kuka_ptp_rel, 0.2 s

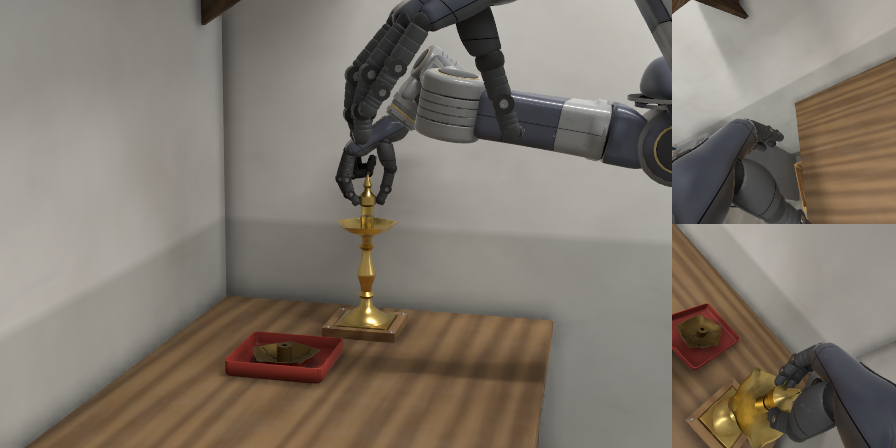R joints 15 100 86 77 -62 -94 -85, 457 -557 231, -1 -1 -100, 100 -7 -1, 26, tips 15 26 124, 23 67 125, 6 67 125, -10 40 65, -21 39 59. L joints 49 100 -31 78 67 -115 18, 501 329 445, 0 0 -100, -100 0 0, 96, tips 15 12 123, 21 -106 124, 4 -106 125, -13 -107 122, -28 -104 102. Torso joints 591. Base. Camera 637 1105 528, -7 -98 -20, -100 7 1

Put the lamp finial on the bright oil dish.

R: PTP_REL {A1 0.88, A2 0.79, A3 0.94, A4 -1.13, A5 -0.56, A6 -1.34, A7 -3.23}
R: GRIP(26.1)
R: SET_thumb({thumb_x 1.4, thumb_y -1.9, thumb_z 0.4})
R: SET_index({index_x 0.0, index_y 2.1, index_z 0.1})
R: SET_middle({middle_x 0.0, middle_y 1.0, middle_z 0.4})
L: PTP_REL {A1 0.06, A2 0.12, A3 0.09, A4 -0.23, A5 0.04, A6 -0.02, A7 -0.16}
SET_torso({t1 -1.1})
